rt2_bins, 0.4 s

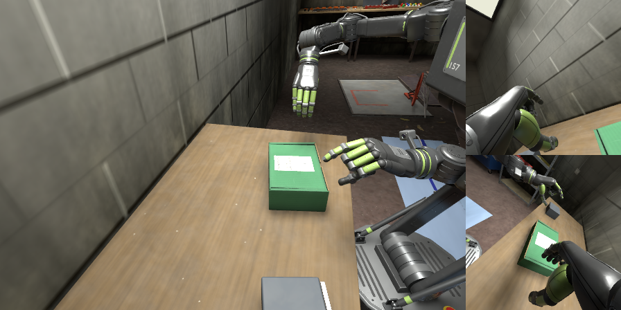R 447 -155 976, 0 1 -100, 29 96 1, 73, tips 15 3 124, 21 91 125, 4 90 125, -12 91 122, -27 90 109. L 480 206 995, 85 -7 -53, -53 -9 -84, 49, tips 15 -3 124, 15 -90 126, 7 -44 74, -10 -40 66, -21 -39 60. Base. Camera 691 654 1356, 2 -83 -56, -100 1 -6

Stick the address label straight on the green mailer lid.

1 128 128 128 128 128 128 63 128 128 128 128 128 128 128 128 128 128 128 128 128 128 128 128 128 128 128 128 128 125 128 128 128 128 128 128 128 128 128 128 128 128 128 128 128 128 128 128
